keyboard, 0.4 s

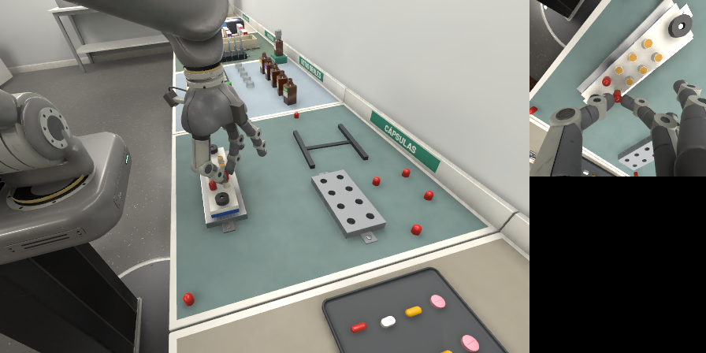R -102 324 406, 0 100 0, 51 0 86, 8, tips 0 -17 176, 30 95 176, 0 14 178, -30 96 176. Base. Camera 407, -4 65 76, 100 6 0

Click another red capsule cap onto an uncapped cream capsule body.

> a1 f13 w1 x8
